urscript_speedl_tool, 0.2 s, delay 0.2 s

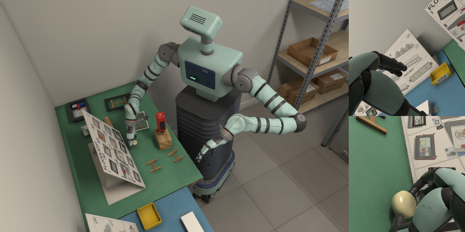R -279 1151 923, 0 100 0, -20 0 -98, 20, tips 14 17 91, 14 61 91, 5 38 53. L 99 955 682, -36 89 -28, 70 45 55, 81, tips 13 10 103, 18 -89 104, 3 -89 105. Base. Camera 1165, -3 71 70, 100 4 0

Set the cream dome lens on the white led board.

speedl(in_tool([-0.082, -0.123, -0.070, -0.20, 0.07, 0.63]), a=5) # right
rq_move(203) # right
set_thumb([0.000, 0.000, 0.000]) # right
set_index([0.000, 0.000, 0.000]) # right
set_middle([0.000, 0.000, 0.006]) # right
speedl(in_tool([0.000, 0.001, -0.002, 0.00, 0.00, 0.00]), a=5) # left
rq_move(0) # left
set_thumb([0.000, 0.000, 0.000]) # left
set_index([0.000, 0.000, 0.000]) # left
set_middle([0.000, 0.000, 0.000]) # left
set_base([0.000, 0.000, 0.00])
